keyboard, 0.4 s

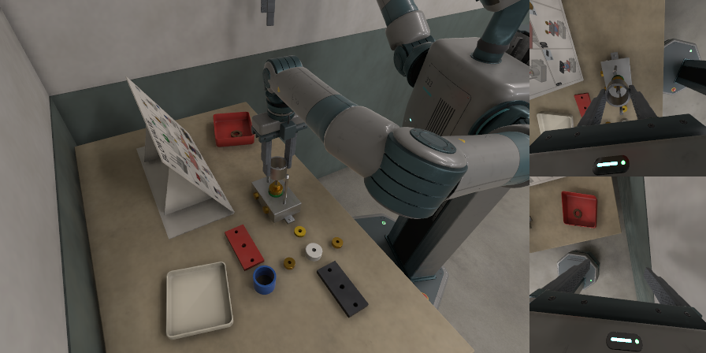R 16 347 1153, 0 100 0, -15 0 99, 128. L 46 549 587, 0 100 0, 88 0 47, 54. Base. Camera 694, 2 71 71, 100 -2 0

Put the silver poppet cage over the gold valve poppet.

L> f25 x6
